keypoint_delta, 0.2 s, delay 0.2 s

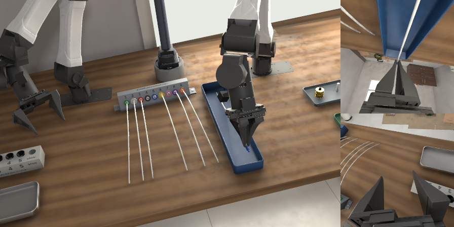R -398 625 749, 44 68 -58, -78 -4 -63, 75. L 102 676 670, 9 82 -56, 99 0 16, 6. Camera 1542, -8 64 76, 99 12 0

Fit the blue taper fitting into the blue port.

L500488503494500499505500501
